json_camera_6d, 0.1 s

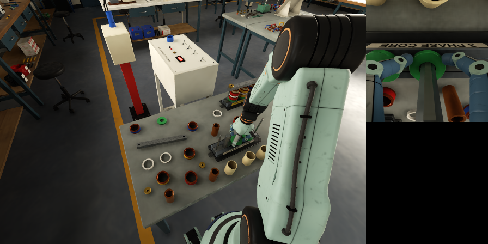R 281 89 786, 0 66 75, -100 -7 6, 52, tips 0 -33 146, 29 17 146, -30 17 146. Base. Camera 709, 0 -65 -76
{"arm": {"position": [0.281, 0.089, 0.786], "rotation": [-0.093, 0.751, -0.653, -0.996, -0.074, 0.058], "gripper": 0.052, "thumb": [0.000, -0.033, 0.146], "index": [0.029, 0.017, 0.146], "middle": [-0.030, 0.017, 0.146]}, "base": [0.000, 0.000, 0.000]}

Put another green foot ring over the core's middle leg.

{"arm": {"position": [0.281, 0.089, 0.785], "rotation": [-0.093, 0.752, -0.653, -0.996, -0.073, 0.058], "gripper": 0.037, "thumb": [0.000, -0.025, 0.144], "index": [0.019, 0.009, 0.142], "middle": [-0.018, 0.011, 0.142]}, "base": [0.000, 0.000, 0.000]}
